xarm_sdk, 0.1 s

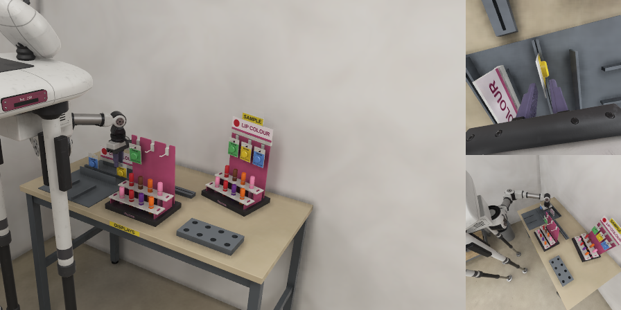R 738 145 77, 0 0 -100, -100 0 0, 22. Base. Camera -721 -1113 948, 84 38 -39, 44 -89 8
arm.set_servo_cartesian([738.2, 144.8, 76.8, 179.7, 0.0, -90.0])
arm.set_gripper_position(169)
base.move(0.0, 0.0, 0.0)

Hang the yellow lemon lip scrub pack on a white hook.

arm.set_servo_cartesian([737.5, 144.6, 75.2, 179.8, 0.0, -90.0])
arm.set_gripper_position(0)
